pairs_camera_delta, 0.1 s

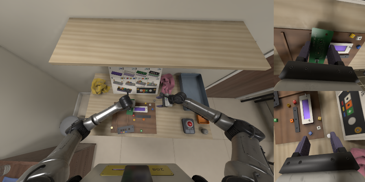R 180 91 750, -67 25 70, 3 -93 36, 62. L -52 115 768, 11 24 96, 99 8 -13, 52. Base. Head 0 69. Camera 832, 0 -36 -93

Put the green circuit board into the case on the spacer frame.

R: rotation rx=-0.1 ry=+0.0 rz=+0.0 | L: position x=+11 y=+10 z=-5 rotation rx=-2.0 ry=-6.9 rz=-15.0 grip=-6 | base forward=+0 left=+0 turn_left=+0.0 | head pan=-0.1 tilt=+0.0
